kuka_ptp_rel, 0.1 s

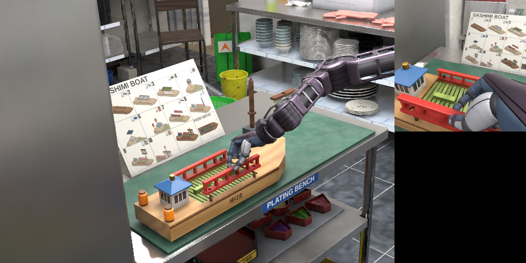R joints 77 -13 -95 72 30 -71 132, 533 262 964, 21 55 -81, 92 -38 -1, 1, tips 13 29 105, 13 49 106, 5 37 56, -8 35 50, -18 33 45. Torso joints 695. Base. Camera -49 1428 1673, 46 -78 -42, -88 -48 -7

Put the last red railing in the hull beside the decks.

GRIP(0.0)
